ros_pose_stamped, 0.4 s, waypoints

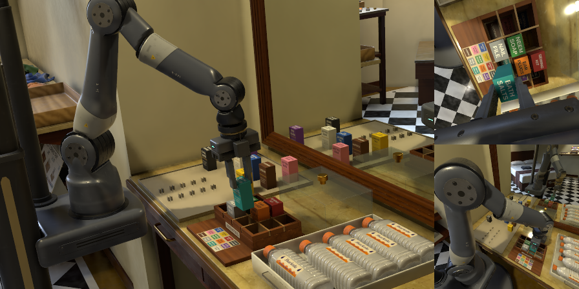R 345 -294 162, 5 0 -100, 100 -7 5, 32. Base. Camera -308 -1479 700, 43 85 -31, 87 -48 -10
pose: {position: {x: 0.3446, y: -0.2935, z: 0.1616}, orientation: {x: 0.732, y: 0.680, z: 0.018, w: 0.020}}
gripper: {position: 0.0315}
base: {forward: 0.0000, left: 0.0000, turn_left: 0.000}

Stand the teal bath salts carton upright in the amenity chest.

pose: {position: {x: 0.3444, y: -0.2927, z: 0.1411}, orientation: {x: 0.732, y: 0.680, z: 0.019, w: 0.020}}
gripper: {position: 0.0273}
base: {forward: 0.0001, left: 0.0000, turn_left: 0.000}
